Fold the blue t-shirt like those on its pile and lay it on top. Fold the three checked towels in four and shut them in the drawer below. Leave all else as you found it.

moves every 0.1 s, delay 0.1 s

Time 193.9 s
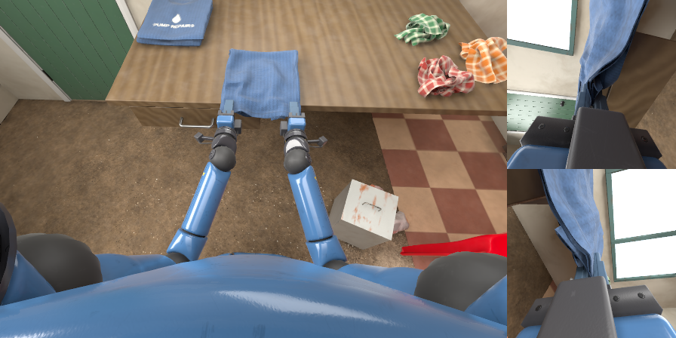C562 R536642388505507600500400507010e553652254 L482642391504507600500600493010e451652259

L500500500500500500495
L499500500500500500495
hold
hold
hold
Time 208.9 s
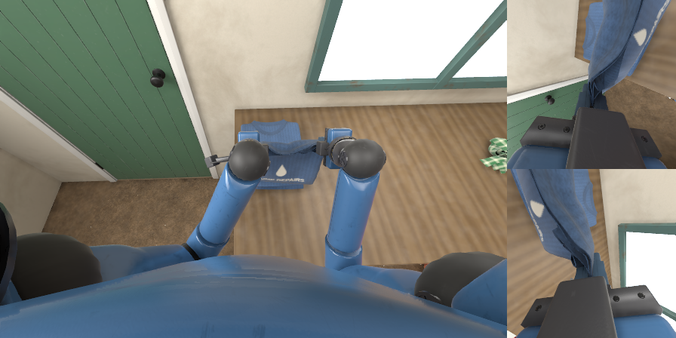C562 R552635344499573568499432573010e555652253 L499635341499576565502565424009e463650265

hold
R499503499 L499503497
R499507499 L498507494
R498508499 L498509494
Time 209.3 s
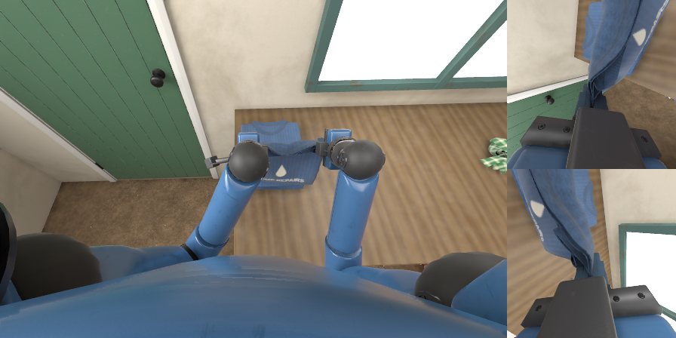C562 R552636344499574568499432574010e555652251 L498636340499576565502565424009e461651263

R498508499 L498509495
R498509499 L497509496
R498510499499500500500 L497509498
R498509500 L498509499
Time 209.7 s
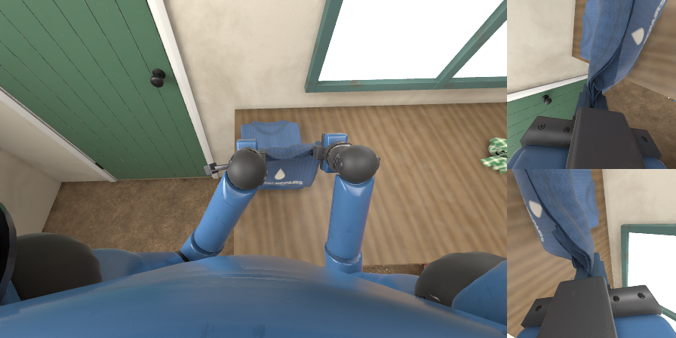C562 R551640344499574567499433574010e555653247 L497640338499576565502565424009e458652259

R499508501 L499508501
R499507504499500500500 L499507506
R499506509 L499506511
R500505515498500500500 L499506517499500500500
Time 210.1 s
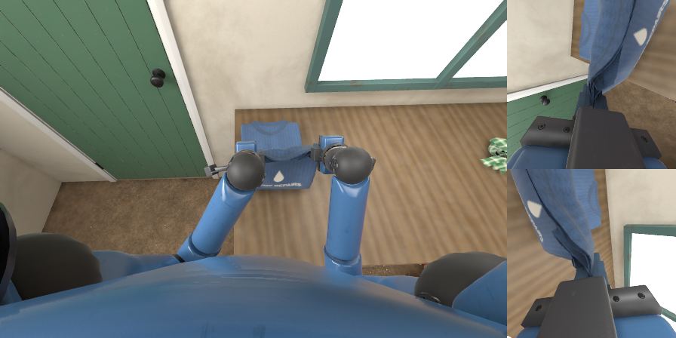C562 R551644346499575567499433575010e555653247 L497644341499576565502565424009e457652259

R500505519 L499505523
R500506521498500500500 L500505525499500500500
R500507520 L500506524
R500507519499500500500 L499508522499500500500
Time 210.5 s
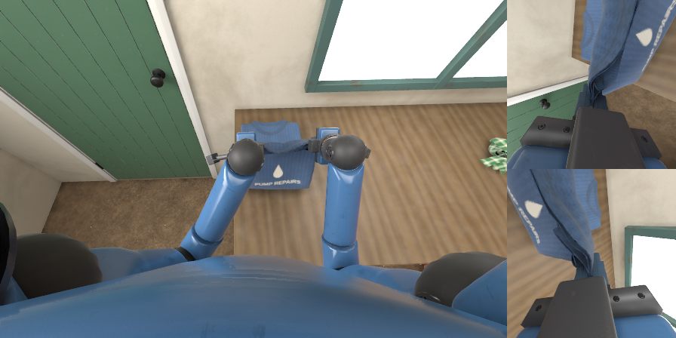C562 R551647354499576565499435576010e555652254 L497646351499577564502564423009e459651264

R499508518499500500500 L499509520
R499510517498500500500 L500510519499500500500
R499511517 L500511519498500500500
R500512517499500500500 L499512519
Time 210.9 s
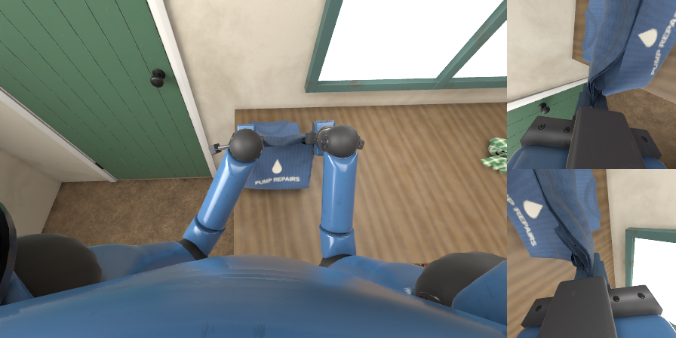C562 R550651363499578563498437578010e555651260 L497651360498578563502563422009e461650268

R500513517499500500500 L499513519499500500500
R500514517499500500500 L499514518499500500500
R499514516499500500500 L499514517
R499514516499500500500 L500514517499501500500
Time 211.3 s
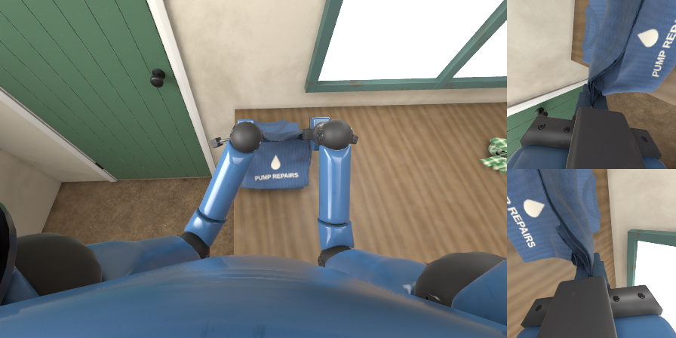C562 R550657370499579562498438579010e555650264 L496657369498579562502562421009e461649272

R499514515499500500500 L500514516
R500514514499500500500 L499514515499500500500
R500514514499500500500 L499514514
R500514513499500500500 L500513514499500500500
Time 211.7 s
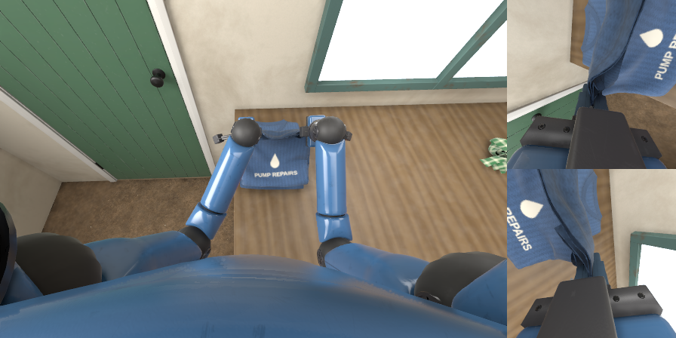C562 R550664377499580561498439580010e554649268 L496664376499580560501560420009e462648275

R500513512499500500500 L500513513499500500500
R499512511499500500500 L500512511499500500500
R499511510 L499512510499500500500
R500510509499500500500 L499511509
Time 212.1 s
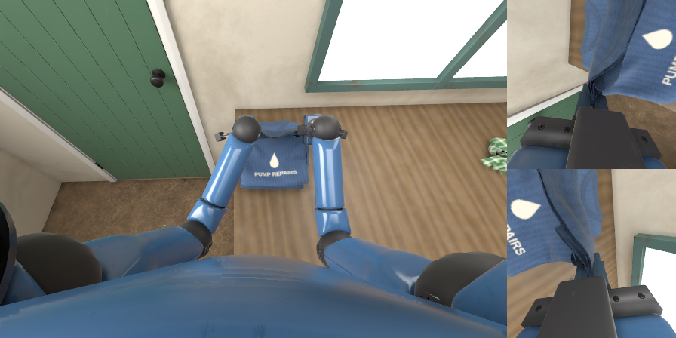C562 R550670382499580560498440580010e554648272 L496670381499581559501559420009e463647278

R500509508 L499509507499500500500
R500506504 L500504504
L500501501
R500499499
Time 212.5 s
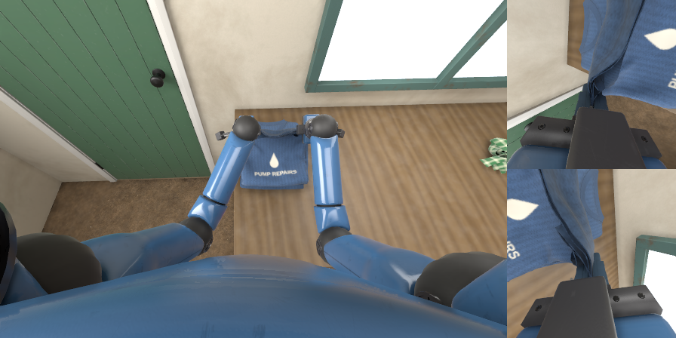C562 R550673384499581559498441581010e554648273 L496672383499581559502559419009e463646279

hold
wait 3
L500499500
R500499500
Re500505503 Le501505502
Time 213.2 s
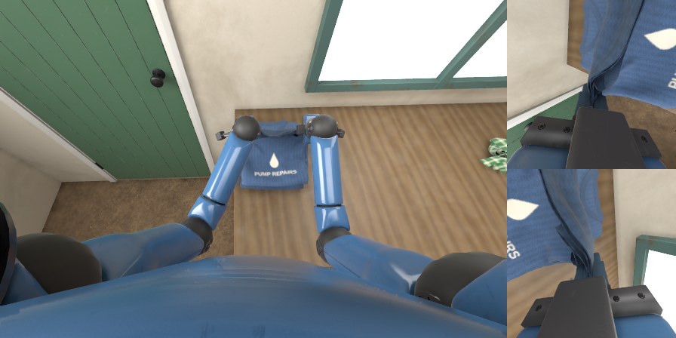C562 R550672384499581559498441581010e554648273 L496672383499581559501559419009e463646280

Re500509504 Le501509503
Re500511504 L500499500e501511503
Re500511505 Le502511504
R500499500e500513506 Le502513505
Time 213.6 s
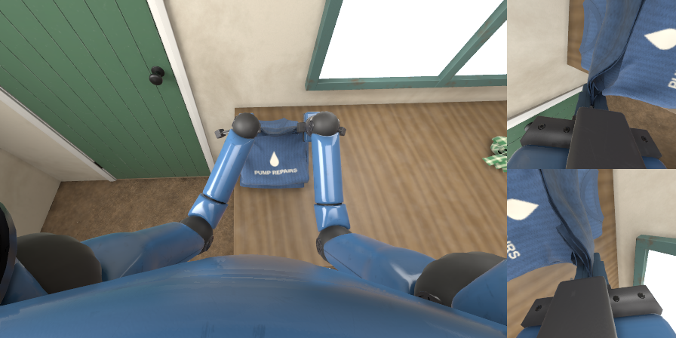C562 R550668384499581559498441581010e554648275 L496668383499581559501559419009e464646281

Re500514507 Le502515505
Re499516508 Le503516506
Re499516509 Le503516507
Re499516509 Le503516507
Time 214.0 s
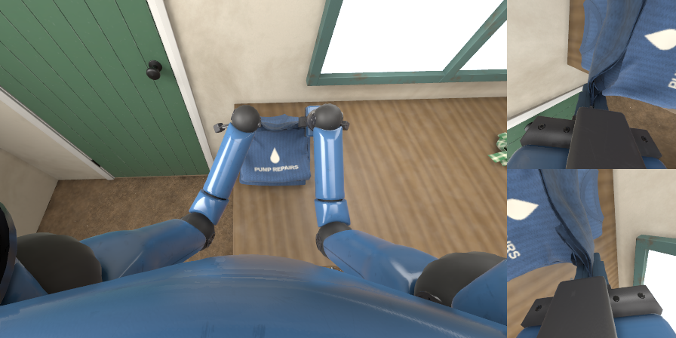C562 R550660384499581559498441581010e554647278 L496660383499581559501559419009e465645283

Re499516509 Le504516508
Re499516510 Le504516508
Re499516511 Le504516508
Re499516511 Le504516509
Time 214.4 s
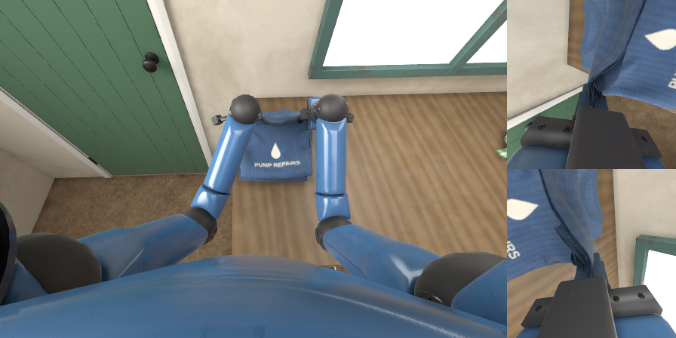C562 R550651384499581559498441581010e554646282 L496651383499581559501559419009e466644287

Re499516511 Le504516509
Re499515512 Le504515509
Re499514511 Le504514509
Re499512510 Le504512508
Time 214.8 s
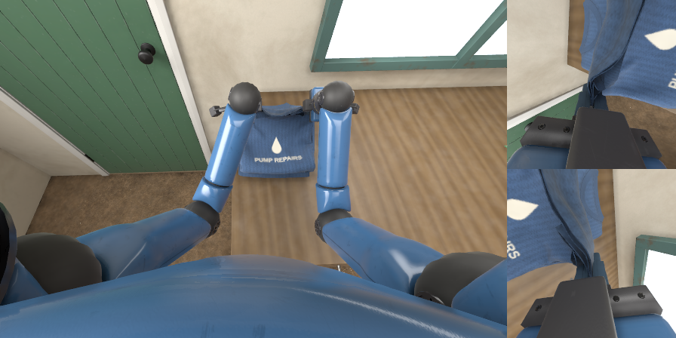C562 R550642384499581559498441581010e554643286 L496642383499581559502559419009e468641291

R500500500e499510508 L500500500e503510507
Re500507507 Le502508505
Re500506505 Le502506504
hold
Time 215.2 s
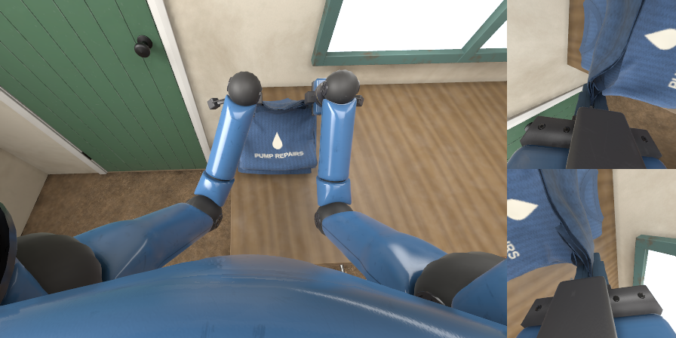C562 R550636384499581559498441581010e554641289 L496636383499581559501559419009e470639293

R500500499e500503502 Le501503501
hold
hold
hold
